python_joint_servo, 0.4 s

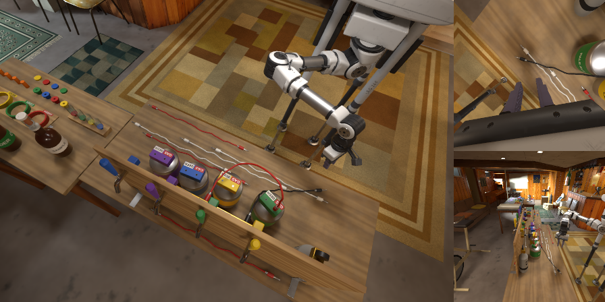R joints 56 95 -83 122 -81 84 6, 658 76 283, 6 16 -99, 88 -48 -3, 28. Torso joints 660. Base. Camera 1206 -157 1085, -44 -17 -88, -46 89 5
arm.servo_j([0.971, 1.653, -1.441, 2.126, -1.421, 1.465, 0.100])
arm.gripper.move(0.028)
torso.move(0.660)
base.move(0.000, 0.000, 0.000)

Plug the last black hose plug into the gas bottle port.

arm.servo_j([0.959, 1.474, -1.555, 2.041, -1.467, 1.451, -0.592])
